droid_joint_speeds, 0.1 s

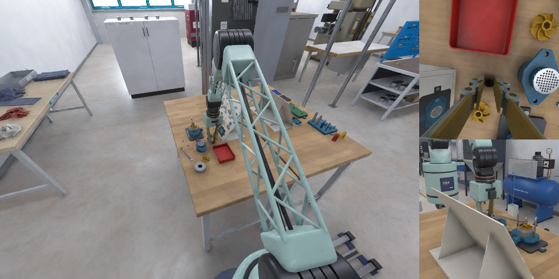R joints 10 62 83 0 36 -10, 921 -150 24, 0 0 -100, 0 100 0, 24. Torso joints 281. Camera 59 182 858, 70 -25 -66, -34 -94 0

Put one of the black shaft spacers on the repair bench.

[0.00, 0.00, 0.00, 0.00, 0.00, 0.00, 0.81, 0.000]
